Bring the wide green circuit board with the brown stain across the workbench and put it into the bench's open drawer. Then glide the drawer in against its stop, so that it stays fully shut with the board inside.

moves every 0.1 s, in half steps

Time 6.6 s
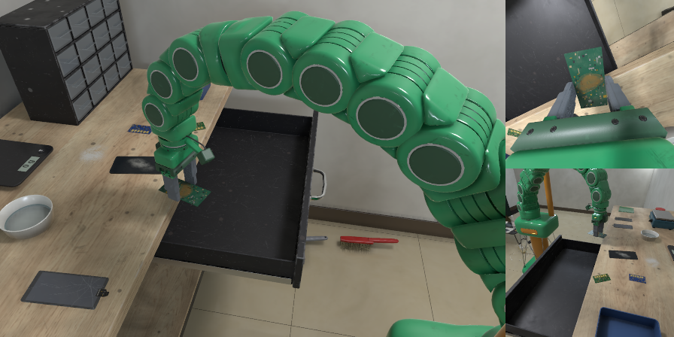C540 R461657414499600500455500410053e510558378

R590498557501476499500
R589502558500476500500
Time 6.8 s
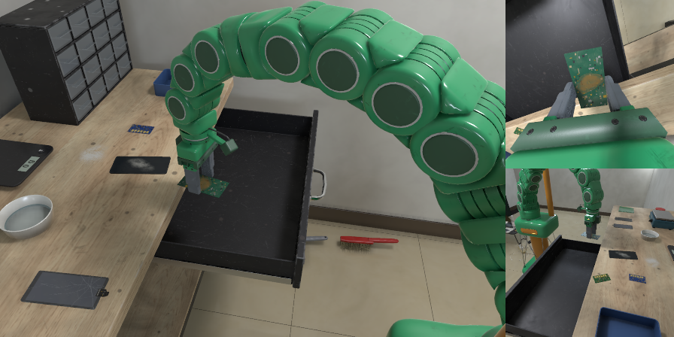C540 R471657421499600500464500407053e516555382

R583512558500476500500
R583528556500478497500
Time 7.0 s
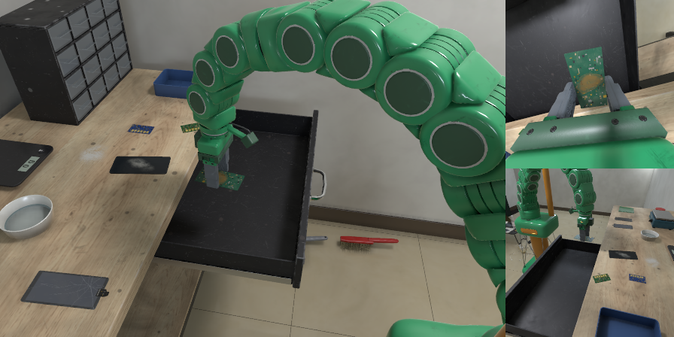C540 R480659427499600500472499404053e522554387

R573548548501482499500
R559568543501484499500
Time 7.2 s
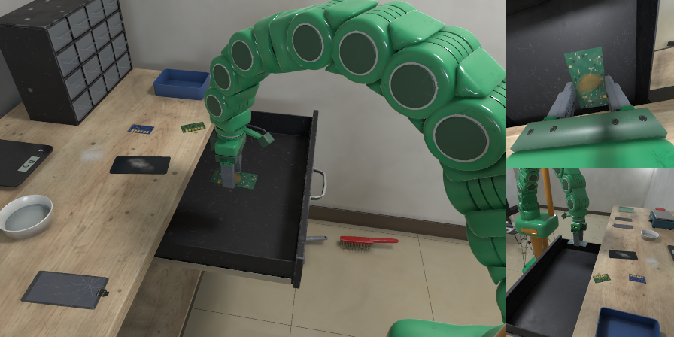C540 R488665432499600500479500402053e527556392

R542586528501490499500
R528598517500494500500
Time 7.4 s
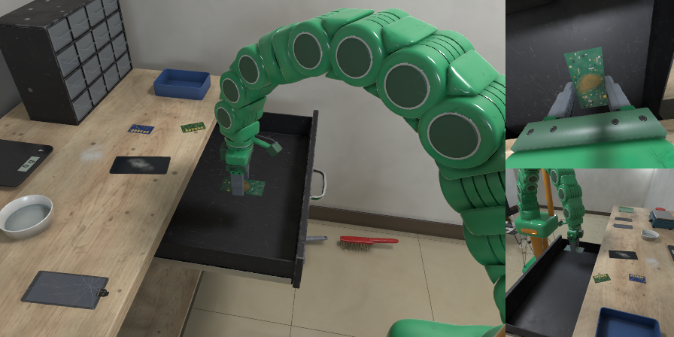C540 R492675435500600500482500402053e528561396

R514602511
R506602506
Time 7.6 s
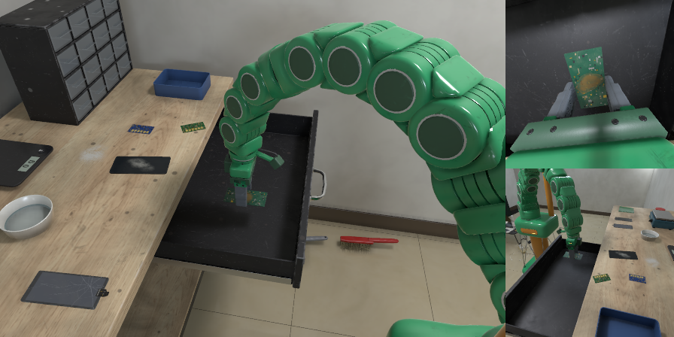C540 R493687436500600499483499401053e527568400

R503594503
R504580501
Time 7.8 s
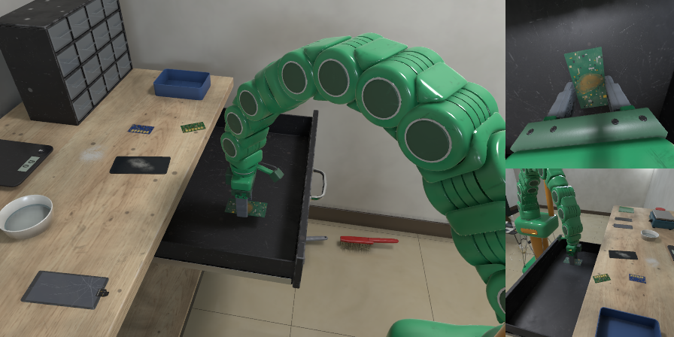C540 R494696436500600500483500401053e525575403

R501560501
R501540499
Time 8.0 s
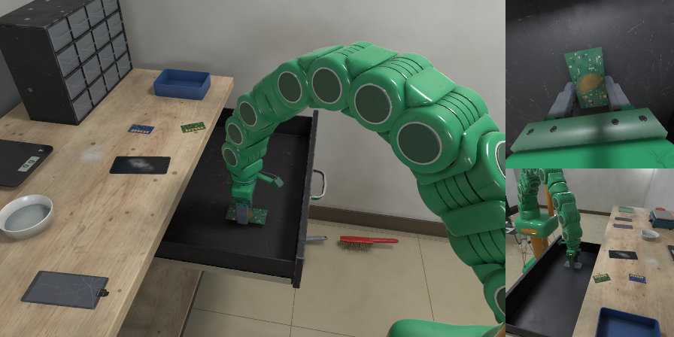C540 R494702436500600500483500401053e524581405

R501518499
hold
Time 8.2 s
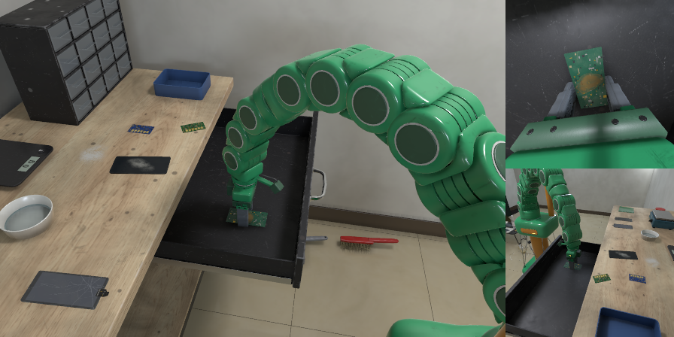C540 R494704436500600500483500401053e523582405

hold
R499498501
hold
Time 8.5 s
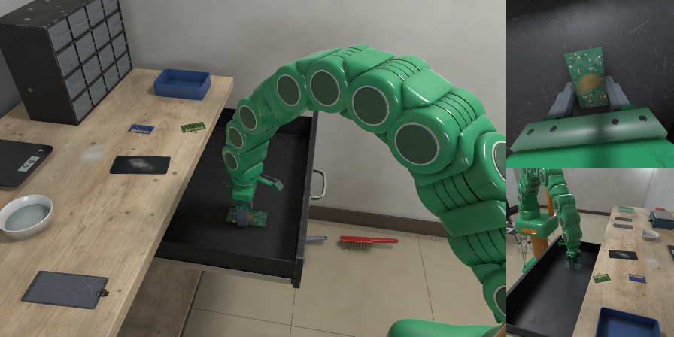C540 R494704436500600500483500401053e523582405

R499498501
hold
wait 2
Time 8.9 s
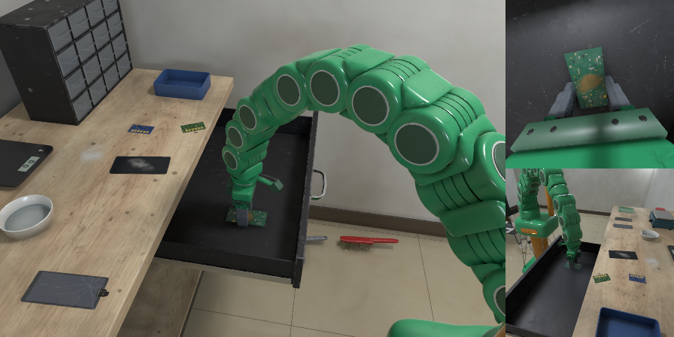C540 R494704436500600500483500401053e523582405

R500502500
R500506500
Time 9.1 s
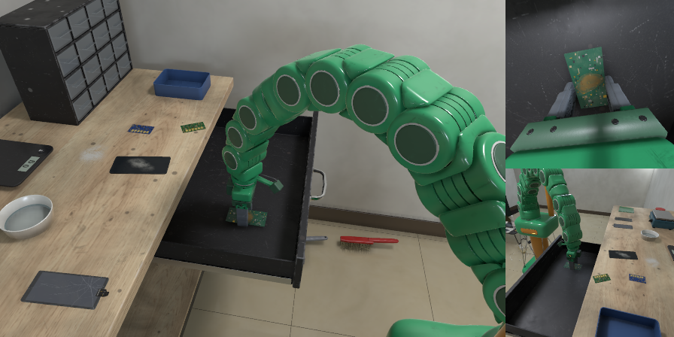C540 R494704436500600500483500401053e523582405

R500508500
R500510500
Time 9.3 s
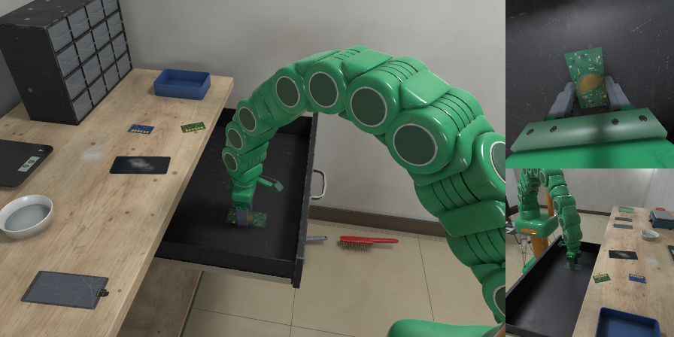C540 R494705436500600500483500401053e523583406

R500510500
R500510500
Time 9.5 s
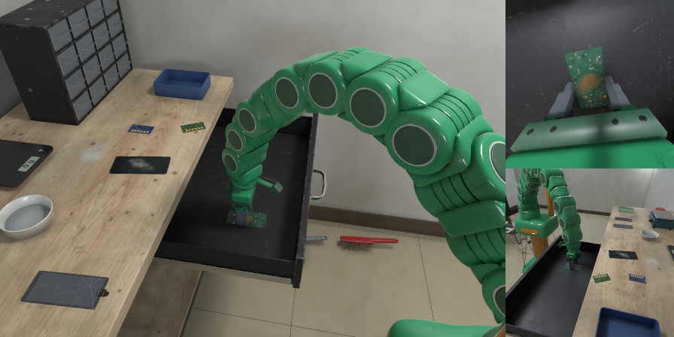C540 R494706436500600500483500402053e523584406

R500500500
hold
R500500500
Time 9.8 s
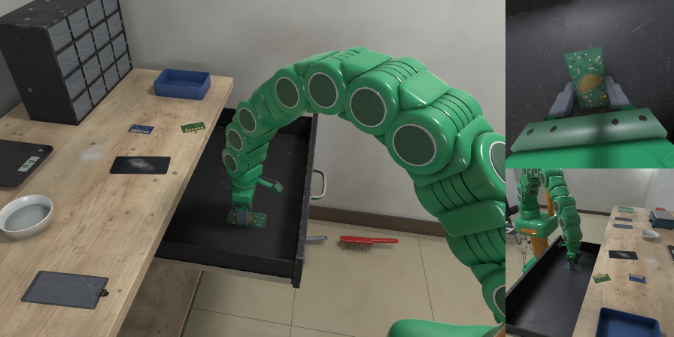C540 R494706436500600500483500402053e523584406

hold
hold
hold
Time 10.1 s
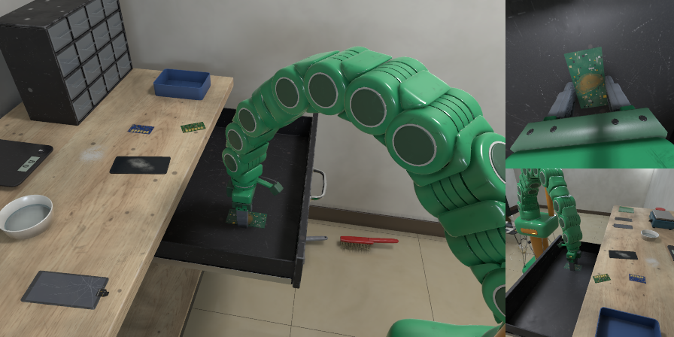C540 R494706436500600500483500401053e523584406

R500500500500500500524
hold
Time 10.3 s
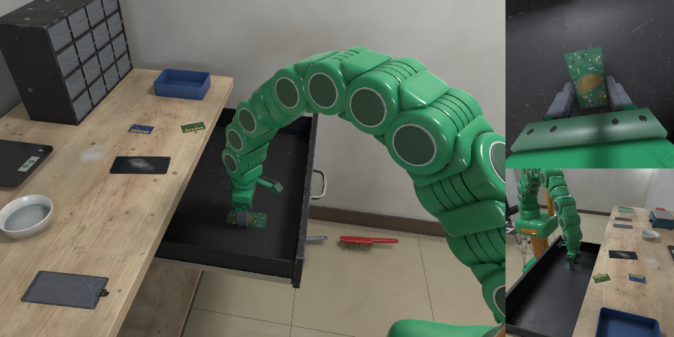C540 R494706436500600500483500401066e523584406

hold
hold
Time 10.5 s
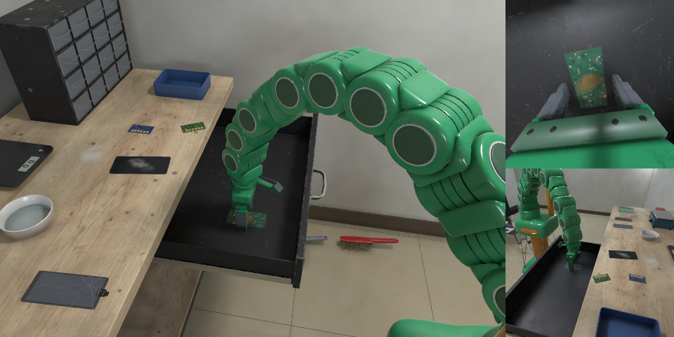C540 R494706436500600500483500401077e523584406

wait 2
R503480500500500503500
R506458503501500507500
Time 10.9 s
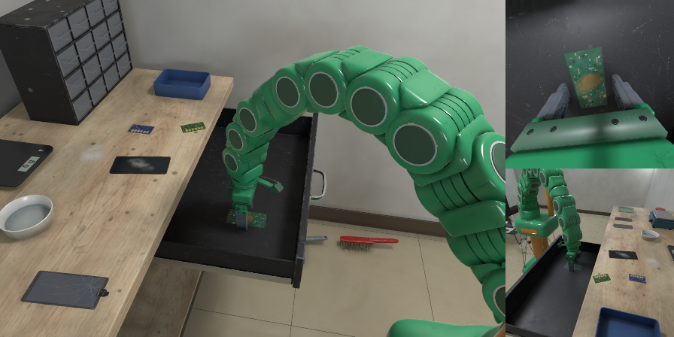C540 R494704436499600500483500401077e524582405

R507434504503500508500
R511418503503500511500
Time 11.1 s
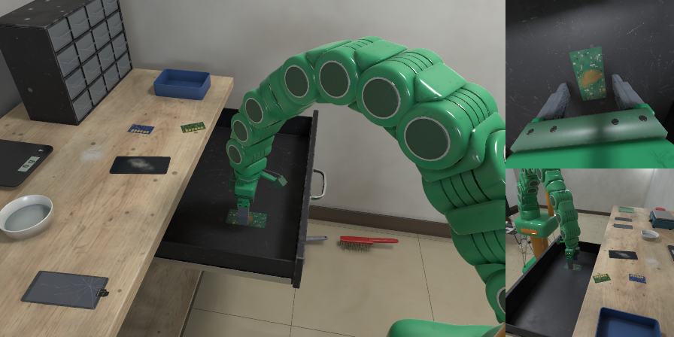C540 R495697437496600501483501401077e528576404

R517408506501500516500
R524404507501500518492
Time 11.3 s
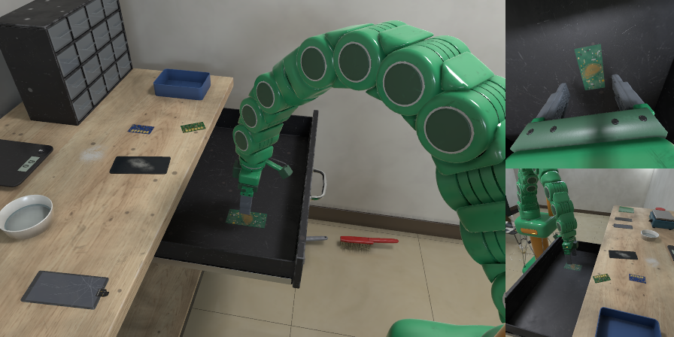C540 R496687438489599503483501401077e535568403

R540412512503500523500
R554420517504500527488
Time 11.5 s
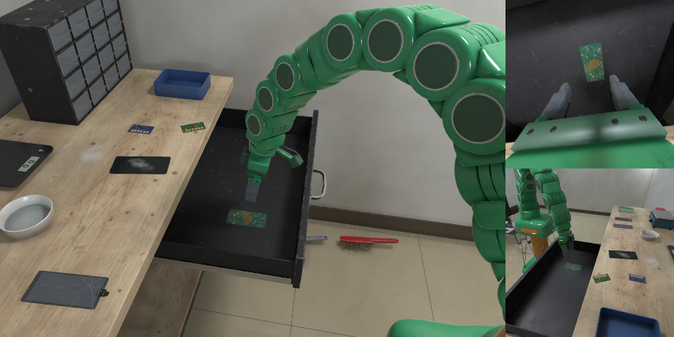C540 R501677439481598504483500402069e546560403

R568442523506500531500
R580460524505500534487
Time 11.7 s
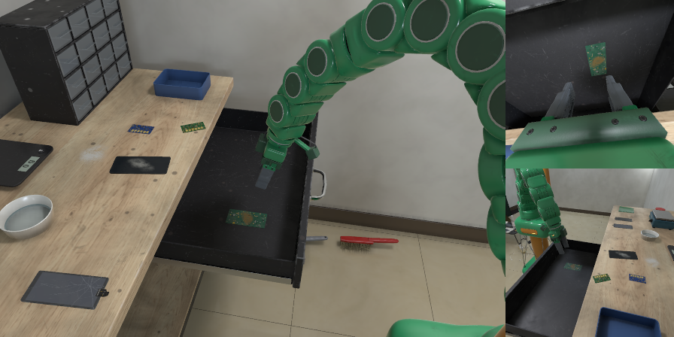C540 R508670441470595506482500402058e562556404

R586476527505500534500
R589488524504498533487
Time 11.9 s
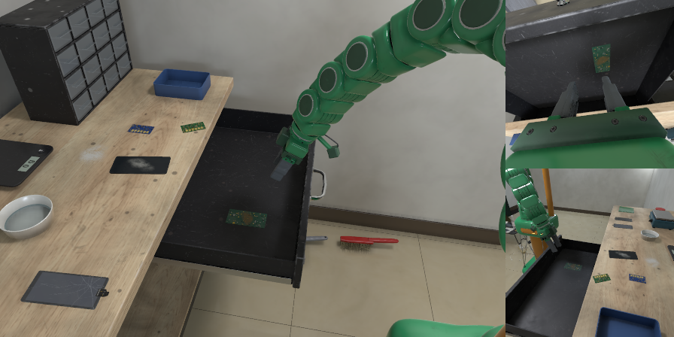C540 R518667444458590508482500402045e582557408

R590494529505498534500
R590496529505500534487
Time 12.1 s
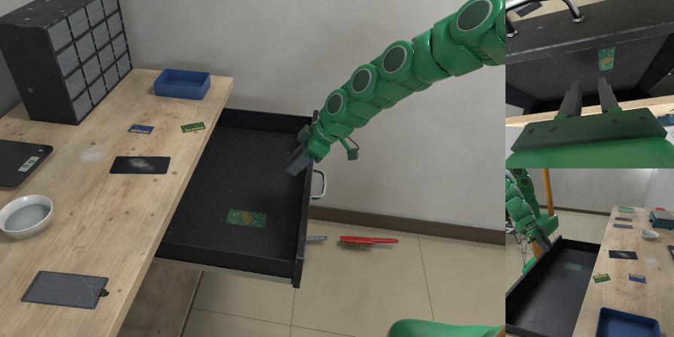C540 R528667448446584510483500401032e603563410

R588496526506500531500
R588496526506500531489e653578487
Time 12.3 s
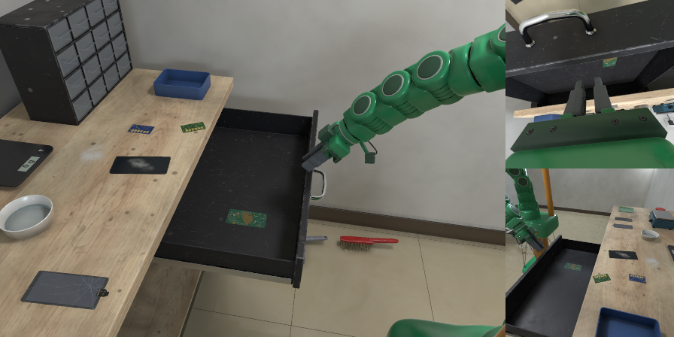C540 R538666451436576512482500402019e621571410

R588510529506500531500e634586485
R583526530506500531493e612594488
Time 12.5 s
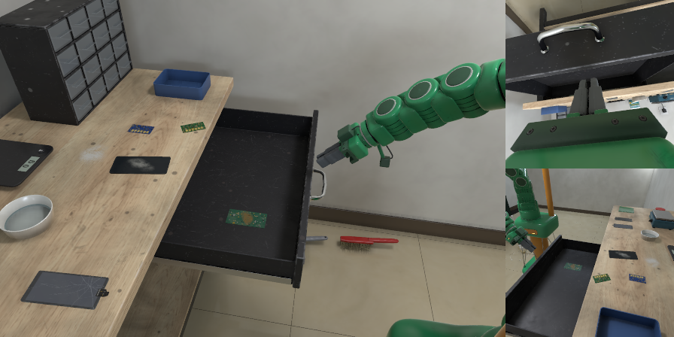C540 R547667453428568513482500402007e637581408

R566550527504500527500e578590502
R544574519503500520500e539580520
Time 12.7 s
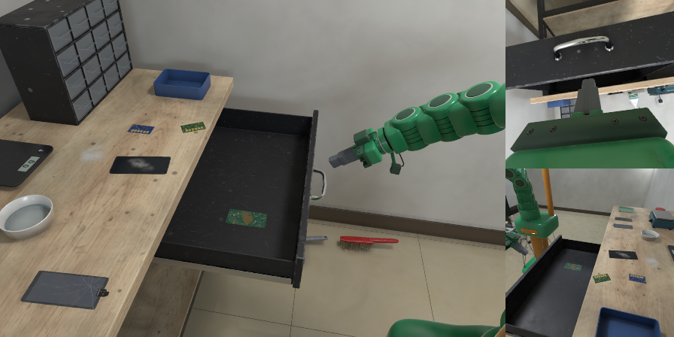C540 R555673456421559514482500402000e646591407

R521580513503500511500e511566528
R506574509501500504500e494552528
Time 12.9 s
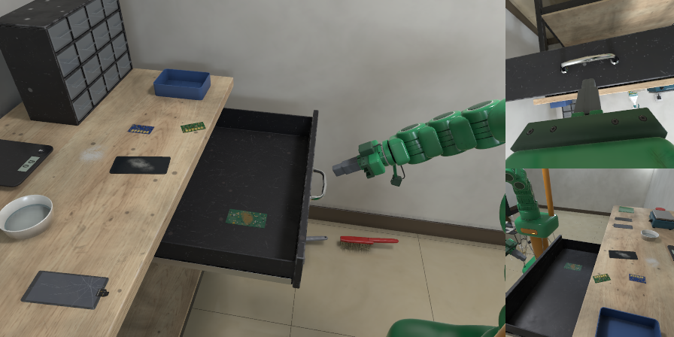C540 R558682458418555515482500402000e648599410

R497556506e487534524
R496540501e486520520
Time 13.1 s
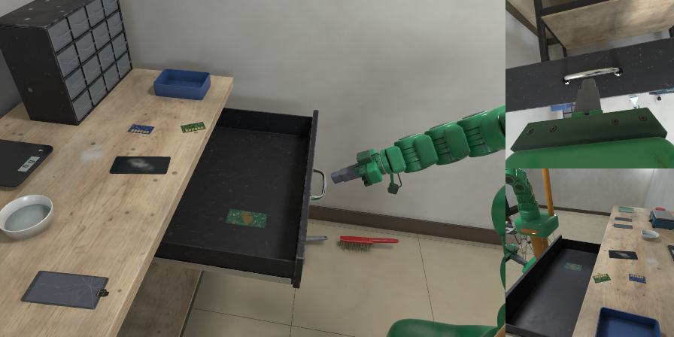C540 R558688458417554515482500402000e647603413

R497520500e491508511
Re497500506
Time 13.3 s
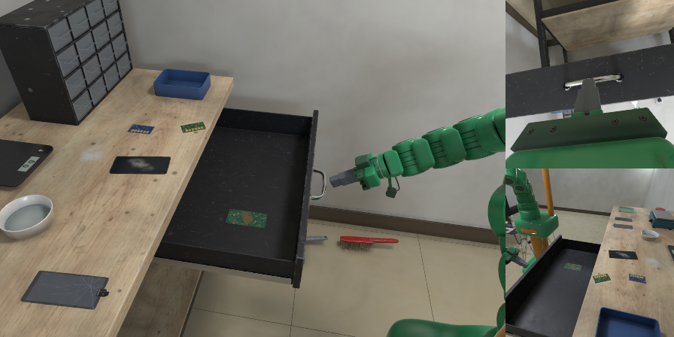C540 R558691458417555515482500402000e646605414

hold
hold
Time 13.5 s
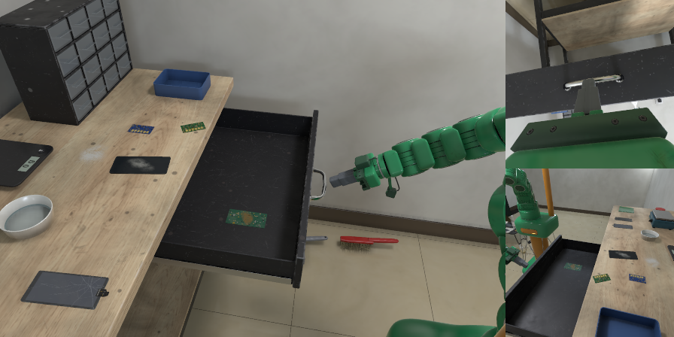C540 R558691458418555515482500402000e646604414

R490498501
R483498503
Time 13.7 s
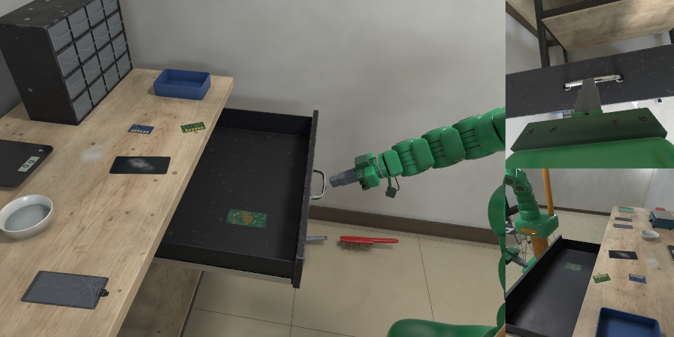C540 R557691458418555515482500402000e645604415

R480500503e482496513
R480500503e480494514
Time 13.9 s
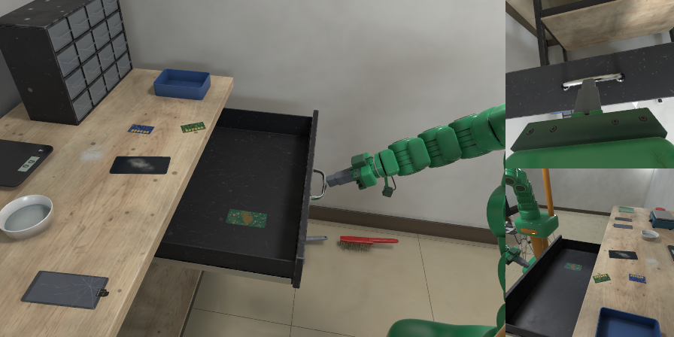C540 R554691459418555515482500402000e643604416

R480500503e482496513
R479500504e480498511
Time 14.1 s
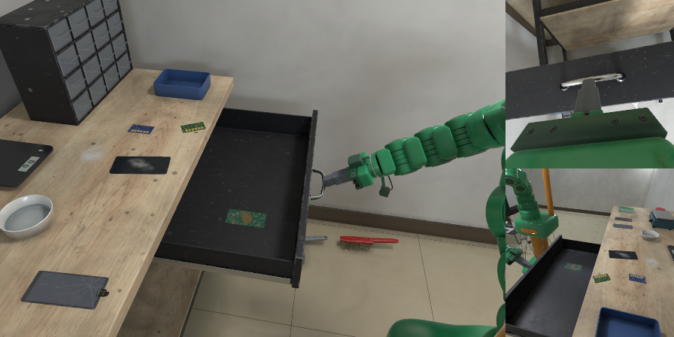C540 R553691459418555515482500402000e641603417

R475500506e474496514
R467500507e467496518
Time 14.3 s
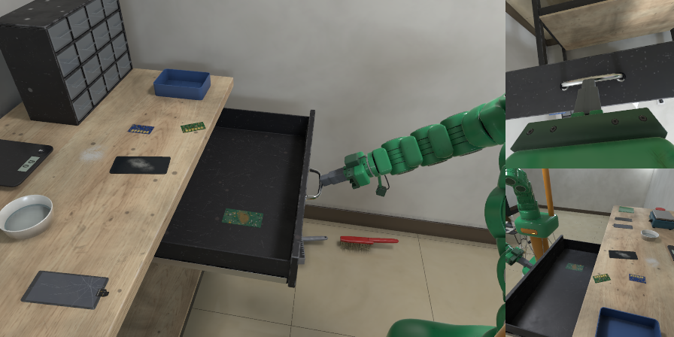C540 R550691459418555515482500402000e638602418

R452500508e453494524
R436500510e436494527
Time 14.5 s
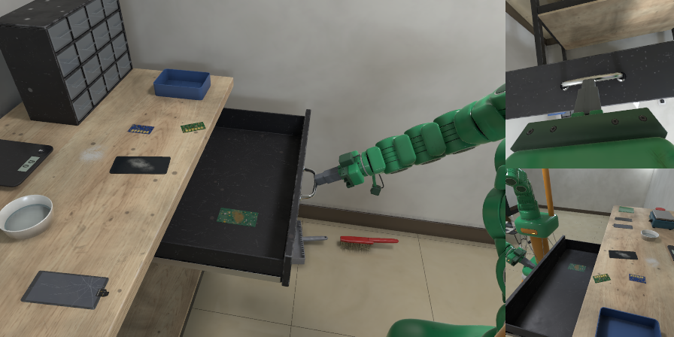C540 R545691460418555515482500402000e634601421

R419502512e424500525
R405502515e414506521
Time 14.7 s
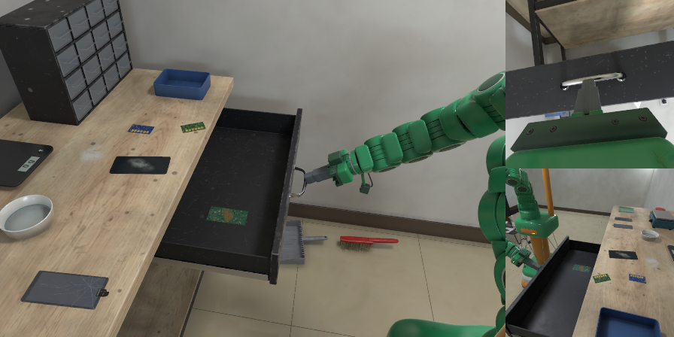C540 R537691462418555515482500402000e626601423

R398502516e401504522
R394502515e394500521
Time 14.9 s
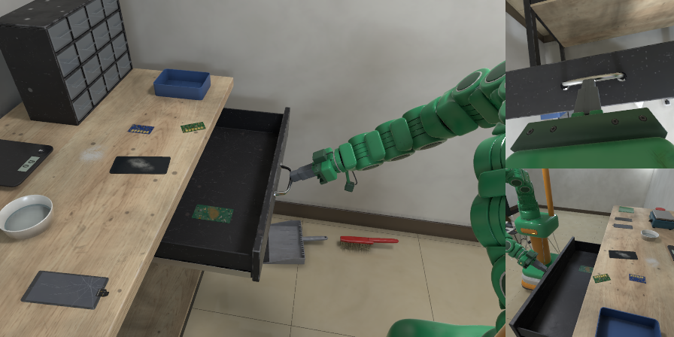C540 R526691464418555515482500402000e615601426

R394500515e392502516
R391500515500500503500e392508511
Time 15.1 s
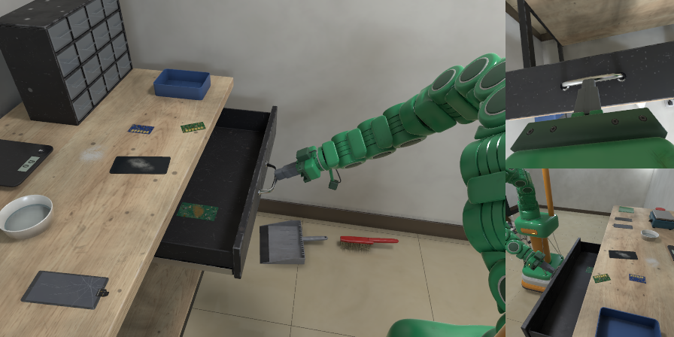C540 R515691466418555515482500402000e603601428

R390500516
R391502515
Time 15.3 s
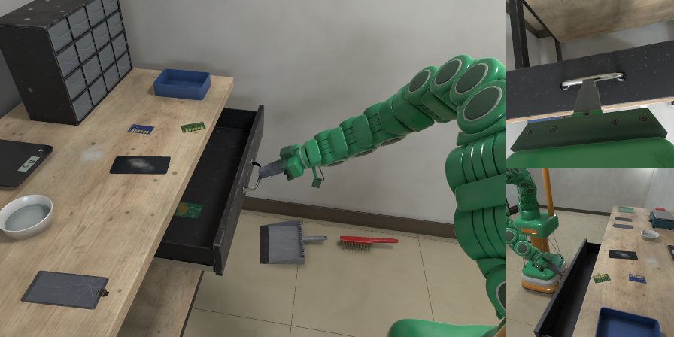C540 R504691468417554515483500402000e592601429

R392502516500500500500
R395502516
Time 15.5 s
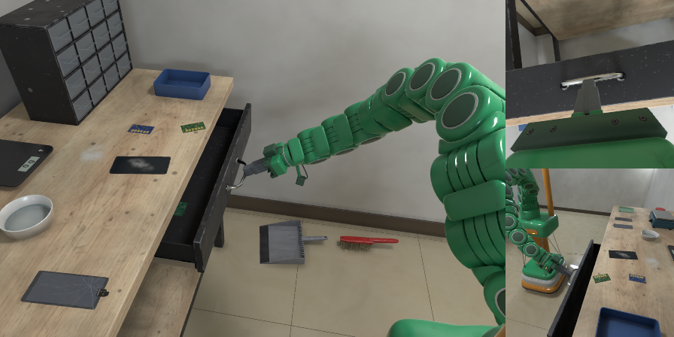C540 R492691470417555515483500401000e580602429

R400502515
R408502512
